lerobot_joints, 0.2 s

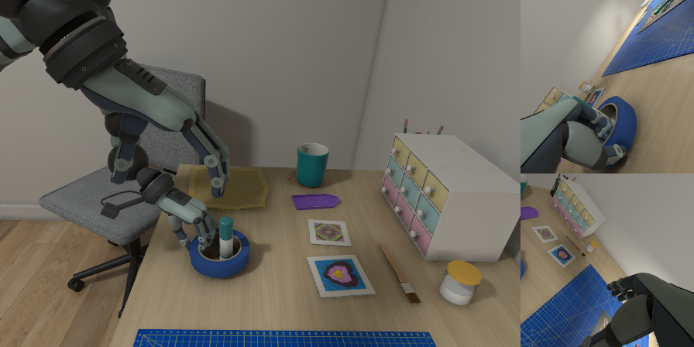R joints 152 10 57 100 58 -20 -2, 502 -43 1034, 0 0 -100, 100 0 0, 81, tips 13 -10 103, 18 89 104, 3 90 105, -11 90 102. L joints 130 9 -3 126 -26 41 -39, 492 162 768, 24 -8 -97, -91 32 -25, 12, tips 12 -23 105, 17 -49 105, 4 -47 105, -10 -49 102. Torso joints 602. Camera 577 -349 1208, 5 88 -48, 100 -3 5
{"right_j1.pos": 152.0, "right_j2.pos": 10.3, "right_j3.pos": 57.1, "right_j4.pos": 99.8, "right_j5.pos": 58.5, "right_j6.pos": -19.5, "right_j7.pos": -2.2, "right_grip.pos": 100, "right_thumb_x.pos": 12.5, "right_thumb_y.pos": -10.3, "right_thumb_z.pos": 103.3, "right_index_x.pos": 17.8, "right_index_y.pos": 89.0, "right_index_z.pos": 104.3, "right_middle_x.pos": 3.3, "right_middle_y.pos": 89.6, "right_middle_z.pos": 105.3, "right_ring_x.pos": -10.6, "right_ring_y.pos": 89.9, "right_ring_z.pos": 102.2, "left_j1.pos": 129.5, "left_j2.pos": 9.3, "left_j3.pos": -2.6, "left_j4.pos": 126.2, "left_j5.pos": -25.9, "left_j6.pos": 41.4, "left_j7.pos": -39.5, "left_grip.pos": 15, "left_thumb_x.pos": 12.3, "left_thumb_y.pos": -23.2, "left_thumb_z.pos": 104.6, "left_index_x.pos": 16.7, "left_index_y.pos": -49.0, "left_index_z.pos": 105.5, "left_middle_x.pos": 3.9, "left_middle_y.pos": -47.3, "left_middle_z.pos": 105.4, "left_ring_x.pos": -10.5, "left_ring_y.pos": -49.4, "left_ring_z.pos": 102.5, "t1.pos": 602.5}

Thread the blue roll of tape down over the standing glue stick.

{"right_j1.pos": 152.0, "right_j2.pos": 10.3, "right_j3.pos": 57.1, "right_j4.pos": 99.9, "right_j5.pos": 58.5, "right_j6.pos": -19.5, "right_j7.pos": -2.2, "right_grip.pos": 100, "right_thumb_x.pos": 12.5, "right_thumb_y.pos": -10.3, "right_thumb_z.pos": 103.3, "right_index_x.pos": 17.8, "right_index_y.pos": 89.0, "right_index_z.pos": 104.3, "right_middle_x.pos": 3.3, "right_middle_y.pos": 89.6, "right_middle_z.pos": 105.3, "right_ring_x.pos": -10.6, "right_ring_y.pos": 89.9, "right_ring_z.pos": 102.2, "left_j1.pos": 127.7, "left_j2.pos": 9.5, "left_j3.pos": -2.5, "left_j4.pos": 125.4, "left_j5.pos": -26.6, "left_j6.pos": 42.3, "left_j7.pos": -40.4, "left_grip.pos": 0, "left_thumb_x.pos": 11.7, "left_thumb_y.pos": -41.8, "left_thumb_z.pos": 98.6, "left_index_x.pos": 16.6, "left_index_y.pos": -38.0, "left_index_z.pos": 101.8, "left_middle_x.pos": 3.5, "left_middle_y.pos": -44.7, "left_middle_z.pos": 103.8, "left_ring_x.pos": -10.0, "left_ring_y.pos": -45.0, "left_ring_z.pos": 100.8, "t1.pos": 602.6}
